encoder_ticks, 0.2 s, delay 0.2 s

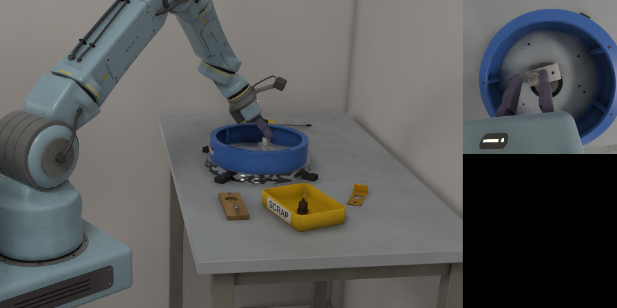R joints -11 47 10 90 -78 47 -88, 697 99 80, 47 -37 -80, -61 -79 1, 30. Torso joints 459. Camera -507 -1114 609, 63 70 -32, 75 -66 3
1926,2583,2166,3067,1161,2588,1051,30,459

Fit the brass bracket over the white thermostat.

1980,2556,2147,3066,1187,2594,1025,30,459
